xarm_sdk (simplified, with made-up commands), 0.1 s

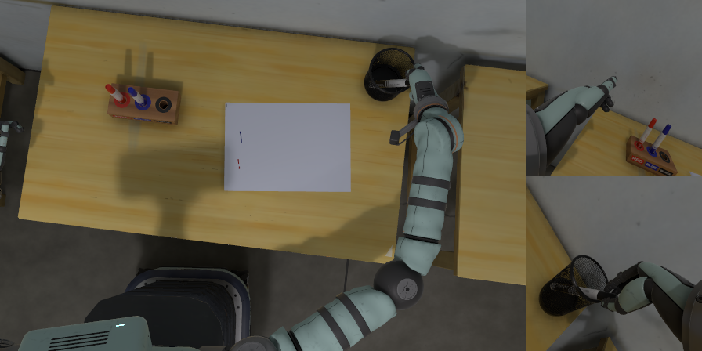R 685 -554 143, 28 -10 -95, 95 17 26, 8, tips 13 27 105, 21 48 106, 5 49 106. L 528 231 209, 47 -80 -37, -88 -47 -9, 0, tips 54 -80 67, 19 -68 89, 4 -71 93. Base. Camera 362 -246 1398, 9 1 -100, 3 -100 0
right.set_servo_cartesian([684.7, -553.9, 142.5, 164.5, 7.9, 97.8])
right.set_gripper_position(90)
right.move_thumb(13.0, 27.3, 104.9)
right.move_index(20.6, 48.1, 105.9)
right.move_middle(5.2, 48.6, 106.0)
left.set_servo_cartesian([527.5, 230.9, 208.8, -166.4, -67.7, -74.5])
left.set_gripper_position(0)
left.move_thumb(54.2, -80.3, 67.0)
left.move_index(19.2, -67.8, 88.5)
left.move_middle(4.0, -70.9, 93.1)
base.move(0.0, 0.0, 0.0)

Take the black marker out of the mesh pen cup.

right.set_servo_cartesian([684.8, -554.0, 142.1, 164.6, 7.9, 97.8])
right.set_gripper_position(0)
right.move_thumb(14.0, 42.3, 99.9)
right.move_index(18.6, 40.4, 102.3)
right.move_middle(5.2, 44.1, 102.3)
left.set_servo_cartesian([527.7, 230.9, 208.8, -166.5, -67.8, -74.5])
left.move_thumb(54.5, -80.8, 66.9)
left.move_index(19.3, -67.6, 88.5)
left.move_middle(3.9, -70.7, 93.0)
